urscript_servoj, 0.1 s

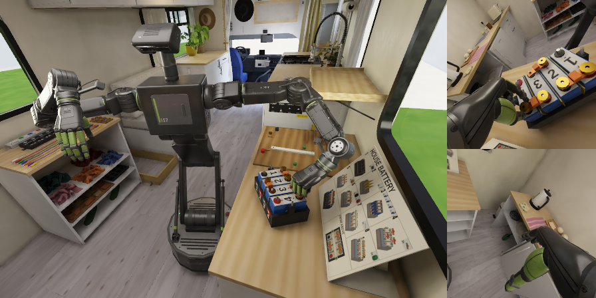R joints 86 63 -46 129 -92 95 -139, 380 -210 382, 0 -1 -100, 92 39 0, 96, tips 15 -12 123, 21 106 124, 4 106 125, -13 107 122, -28 104 102. L joints -35 98 9 74 143 -73 -107, 348 523 135, 0 0 -100, -24 97 0, 3, tips 4 -33 125, 27 -58 126, 7 -44 70, -10 -42 61, -21 -40 57. Torso joints 458. Base. Camera 913 308 726, -82 -10 -56, -7 100 -7
servoj([1.4971, 1.0912, -0.8101, 2.2507, -1.6017, 1.6595, -2.4291]) # right
rq_move(0) # right
set_thumb([0.015, -0.012, 0.123]) # right
set_index([0.021, 0.106, 0.124]) # right
set_middle([0.004, 0.106, 0.125]) # right
set_ring([-0.013, 0.107, 0.122]) # right
set_little([-0.028, 0.104, 0.102]) # right
servoj([-0.6147, 1.7025, 0.1605, 1.2866, 2.5006, -1.2778, -1.8590]) # left
rq_move(246) # left
set_thumb([0.004, -0.033, 0.125]) # left
set_index([0.027, -0.058, 0.126]) # left
set_middle([0.007, -0.044, 0.070]) # left
set_ring([-0.010, -0.042, 0.061]) # left
set_little([-0.021, -0.040, 0.057]) # left
set_torso([0.458])
set_base([0.000, 0.000, 0.0000])

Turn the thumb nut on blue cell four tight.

servoj([-0.6176, 1.7028, 0.1611, 1.2871, 2.5019, -1.2761, -1.8609]) # left
rq_move(243) # left
set_thumb([0.000, -0.033, 0.123]) # left
set_index([0.032, -0.060, 0.125]) # left
set_base([0.000, 0.000, -0.0003])
